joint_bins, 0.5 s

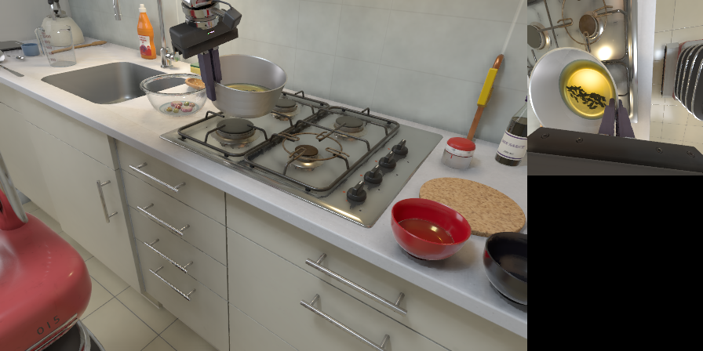R joints -75 12 97 13 59 82, 115 569 142, -13 26 -96, -23 -95 -23, 4. Camera 674 4 408, -50 69 -52, 80 60 3

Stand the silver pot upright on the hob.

103 140 124 88 123 144 0
